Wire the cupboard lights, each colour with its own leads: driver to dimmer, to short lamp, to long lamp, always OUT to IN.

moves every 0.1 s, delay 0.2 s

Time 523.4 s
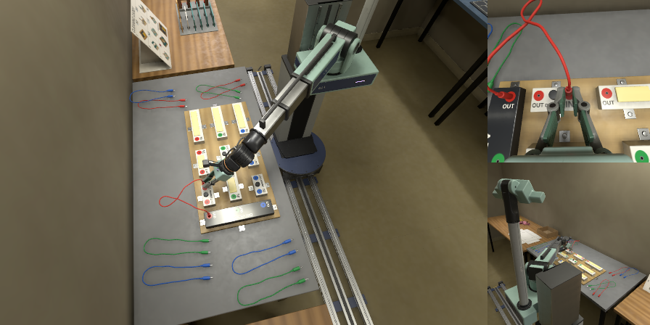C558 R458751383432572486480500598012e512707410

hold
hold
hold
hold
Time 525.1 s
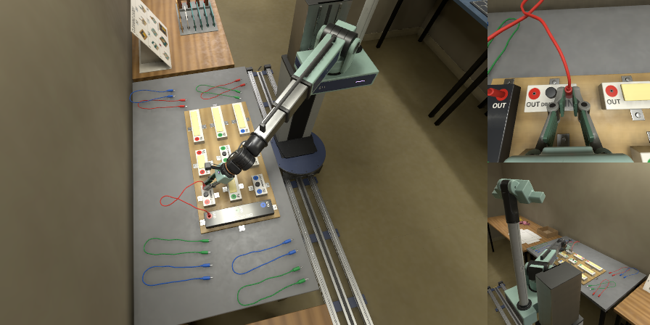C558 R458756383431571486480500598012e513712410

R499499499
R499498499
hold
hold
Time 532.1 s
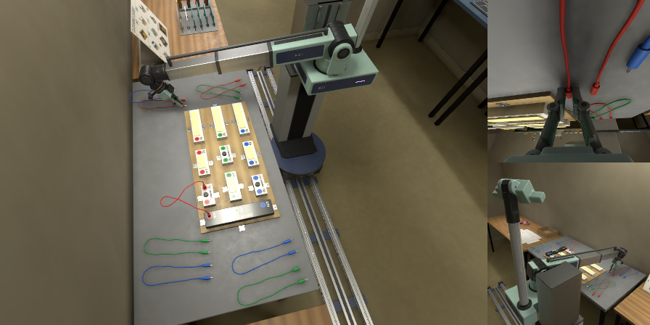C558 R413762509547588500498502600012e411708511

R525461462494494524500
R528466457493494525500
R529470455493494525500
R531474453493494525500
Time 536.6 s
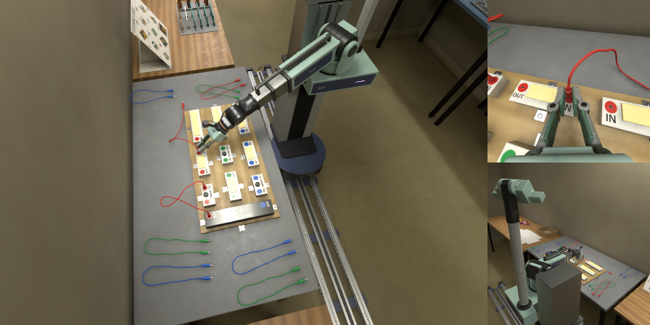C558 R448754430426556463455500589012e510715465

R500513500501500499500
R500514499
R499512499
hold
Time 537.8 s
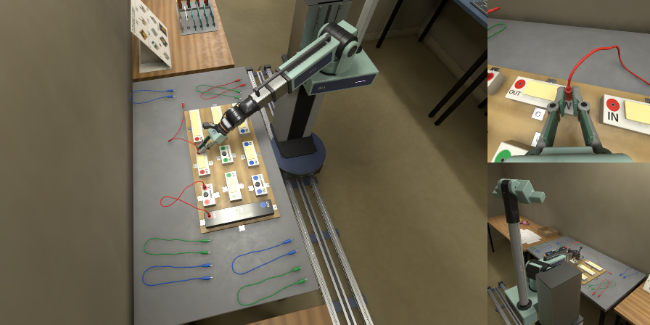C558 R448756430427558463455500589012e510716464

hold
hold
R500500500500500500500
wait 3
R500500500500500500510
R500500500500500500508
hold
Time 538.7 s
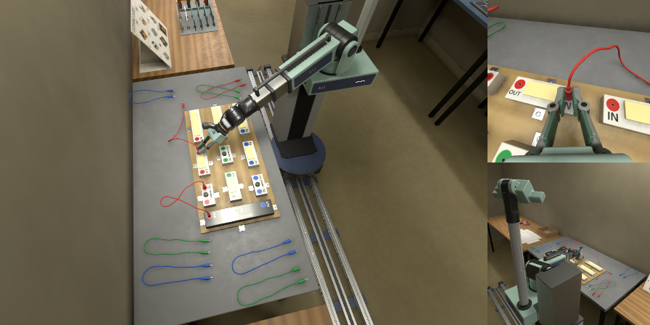C558 R448756430427558464455500589012e510716464

hold
R503497501
R508490504499500501500
R512483507500499501500
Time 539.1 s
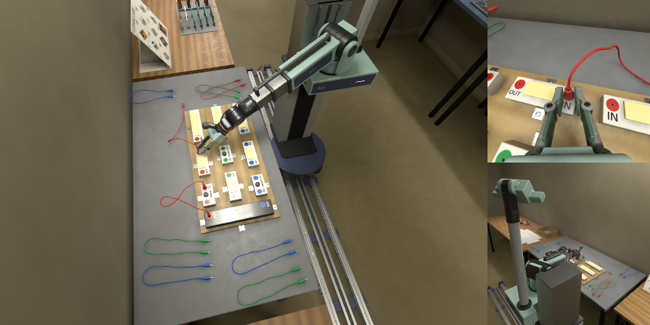C558 R448756430427558464455500589020e510716464

R511482511503498499500
R506485516508496496500
R499488524513493493500
R494489531517490491529
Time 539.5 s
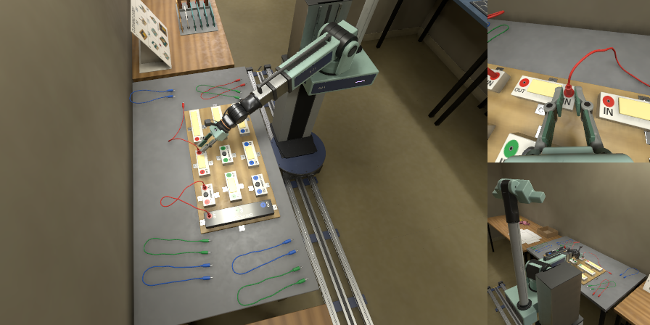C558 R451751433428560464454498589020e513711467

R491490536520489489500
R488491537521488489500
R485493537521489489500
R484495537521489488500
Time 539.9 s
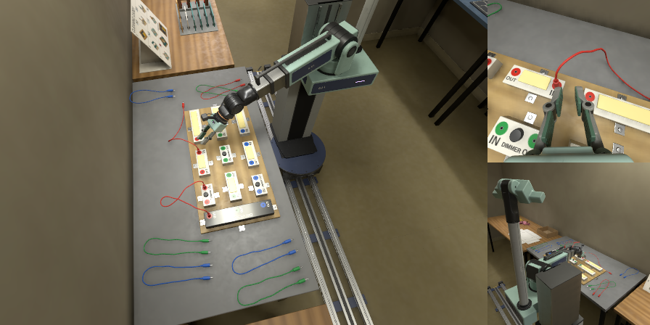C558 R450748442437571469445488583040e506702473

R483496537521489488500
R483496537521489488500
R482497537521488489500
R482497537521489489500
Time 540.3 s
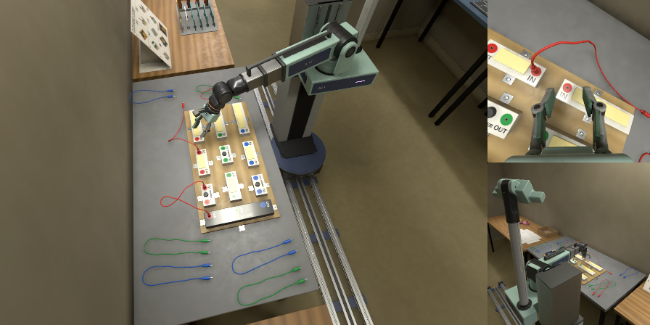C558 R445746453451584479433479572049e494695476

R481498537521489489500
R481499537522489489500
R481499537522489489500
R481500536522489488500
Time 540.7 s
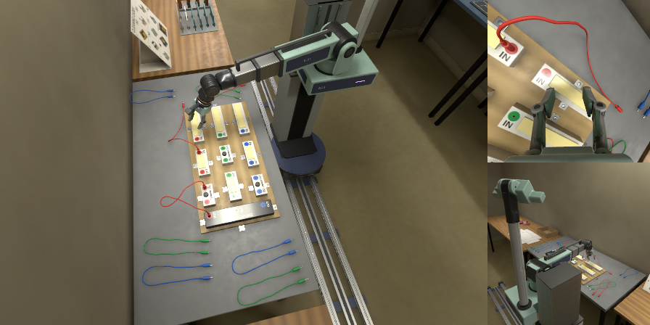C558 R439745467465594496421473555049e482691478

R481500536521489488500
R481501536521489488500
R481502535521489489500
R481503535521489489500
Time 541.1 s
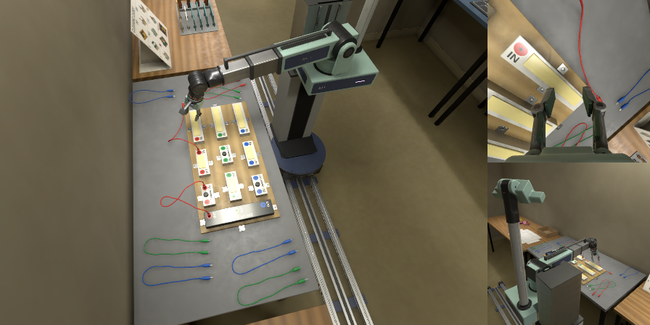C558 R434745477475596512413473541049e470690479

R480504535521489489500
R480504536522489488500
R480505535522488488500
R481506535522488489500
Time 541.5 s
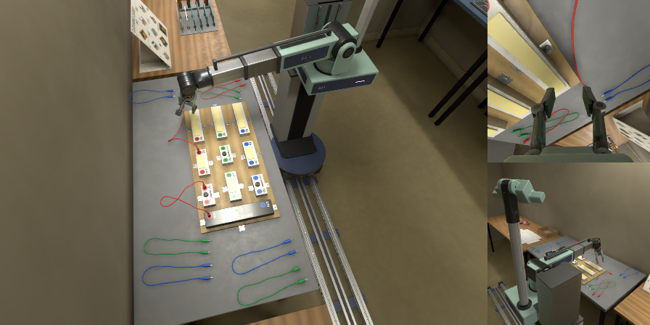C558 R428746488485594531406477524049e459692478

R481507534521488489500
R481510534521489489500
R481513534521489489500
R483515530520490489500
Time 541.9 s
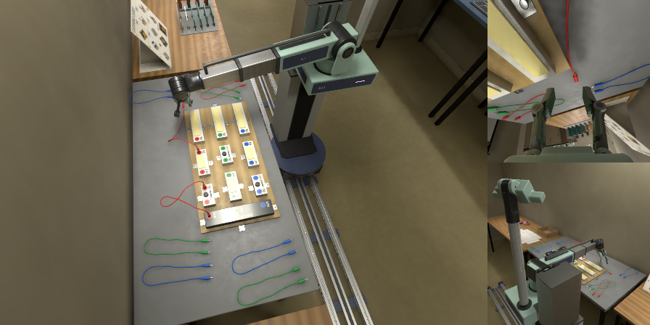C558 R422748499491586550401486507049e450698478

R487517523517491491500
R492515515513493493500
R496511508
R498506503
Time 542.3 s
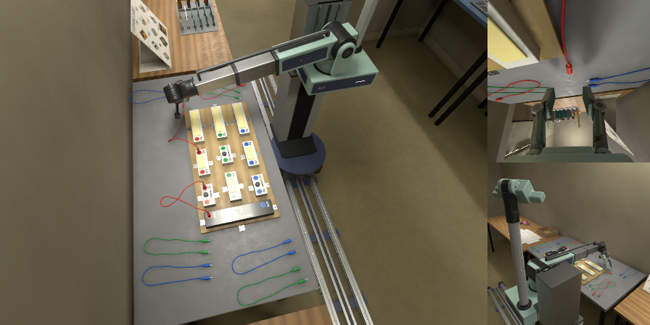C558 R417753508494575566400497494049e444708478

hold
R500500500501500500500
R500500500
hold
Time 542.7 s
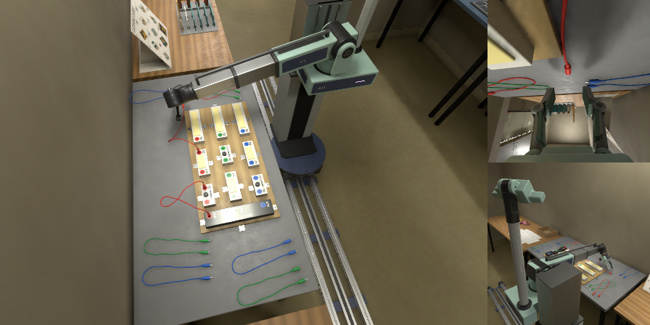C558 R417755509494572569400500491049e443710477

R500505500500500500478
R500518500
R500529500500499500500
R500531500
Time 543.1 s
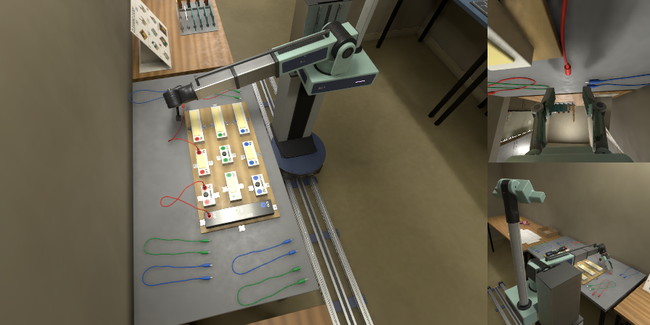C558 R417757509494572569400500492028e443711477

R500525499
R500517499
R500511500
hold
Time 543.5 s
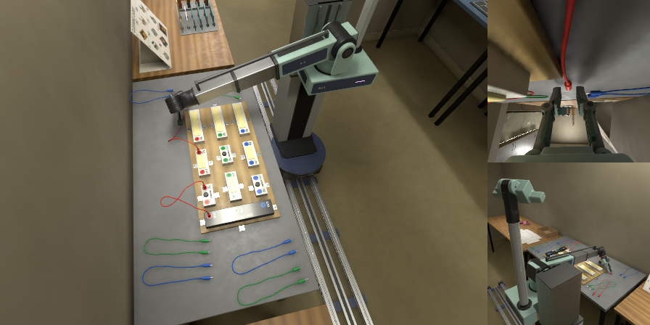C558 R417765509494572569400500491027e444719477

hold
R500501500500500500490
R500501500500500500490
R500501500500500500490
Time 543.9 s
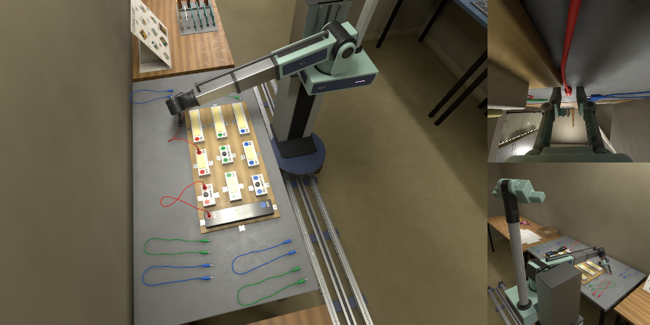C558 R417766509494572569400500491026e444720477

R500501500500500500491
R500501500500500500491
R500501500500500500494
R500501500500500500494
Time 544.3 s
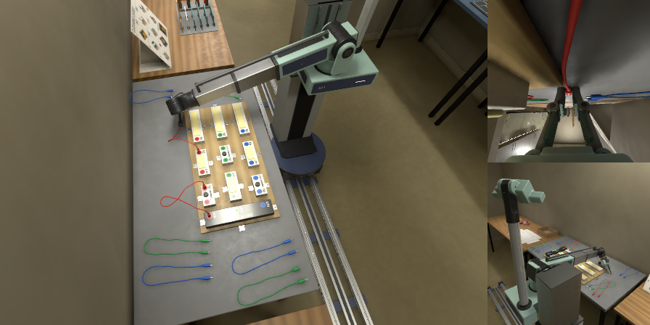C558 R417766509493572569400500491012e444720477

R500500500500500500494
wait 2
R499491493497502501500
R499481483494504503500
R500469467489507506500
R502462453486509508500
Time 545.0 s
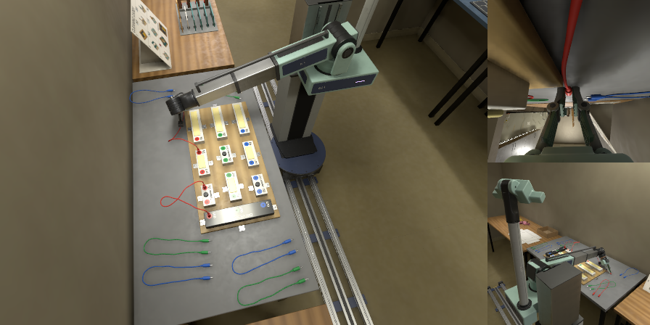C558 R416764507494573568400499492012e443718476

R503458442484510509500
R505458435483511509500
R506459432482511509500
R508461431482512509500
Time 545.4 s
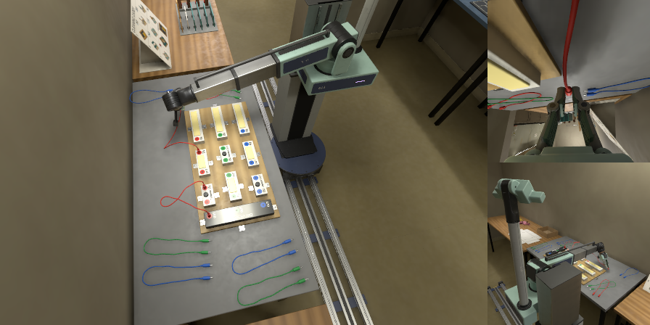C558 R417753494493581558400490501012e444703468

R510463430482512509500
R512464430482512509500
R514466429481511509500
R516467429481511509500
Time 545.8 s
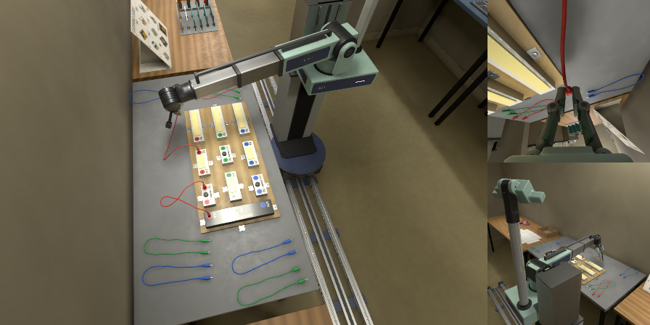C558 R419740470490591541404481519012e448688457

R518469429481511510500
R520470429482512510500
R522472429482512510500
R525473429482512509500
